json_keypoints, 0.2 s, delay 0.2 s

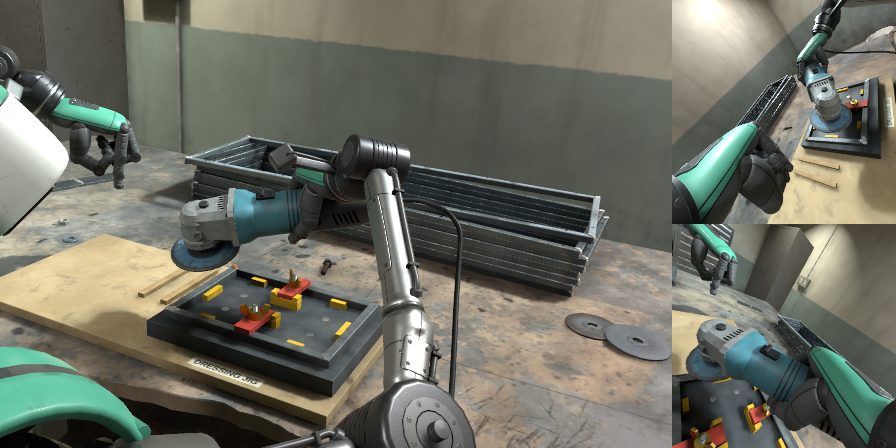R 665 18 174, 6 36 -93, 57 75 34, 21, tips 22 29 122, 19 71 124, 4 58 122, -12 64 120, -27 68 109. L 560 278 205, 19 -14 -97, -79 56 -24, 0, tips 21 -44 80, 18 -45 124, 6 -44 74, -10 -40 66, -23 -38 60. Base. Camera 6 -509 500, 77 53 -35, 59 -80 7
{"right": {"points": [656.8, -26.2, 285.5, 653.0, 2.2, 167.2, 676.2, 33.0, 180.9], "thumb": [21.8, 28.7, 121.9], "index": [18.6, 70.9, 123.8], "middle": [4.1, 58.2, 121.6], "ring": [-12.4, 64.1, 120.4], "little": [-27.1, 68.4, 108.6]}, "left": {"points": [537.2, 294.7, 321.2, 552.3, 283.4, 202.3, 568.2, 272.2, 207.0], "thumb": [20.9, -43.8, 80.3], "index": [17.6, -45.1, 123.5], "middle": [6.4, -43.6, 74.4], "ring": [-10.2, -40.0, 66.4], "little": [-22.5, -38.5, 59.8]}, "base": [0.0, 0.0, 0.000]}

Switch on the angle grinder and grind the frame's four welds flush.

{"right": {"points": [719.8, -30.0, 301.1, 724.5, 14.2, 188.9, 742.9, 28.9, 198.3], "thumb": [20.6, 63.5, 106.0], "index": [20.0, 50.6, 118.6], "middle": [4.2, 58.5, 121.2], "ring": [-12.4, 63.9, 120.4], "little": [-27.6, 67.1, 108.6]}, "left": {"points": [535.2, 294.6, 322.2, 550.6, 283.3, 203.3, 566.5, 272.1, 208.1], "thumb": [21.0, -44.3, 79.9], "index": [16.9, -46.8, 123.9], "middle": [6.4, -43.7, 74.3], "ring": [-10.3, -39.5, 66.8]}, "base": [-0.1, 0.1, 0.000]}
